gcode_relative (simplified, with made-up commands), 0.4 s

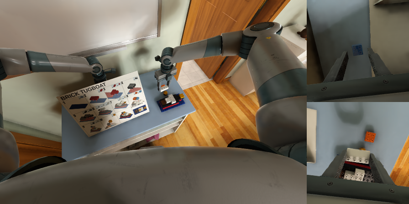R 586 -119 88, 1 0 -100, 40 -92 0, 62. L 594 269 51, 0 0 -100, -92 -39 0, 56. Base. Head -5 61. Camera 123 -5 719, 48 -4 -87, -9 -100 0

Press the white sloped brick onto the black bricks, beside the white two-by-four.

T1 G91 G1 X-20.4 Y-23.1 Z16.5 A-0.1 B0.3 C-27.0 S52.3
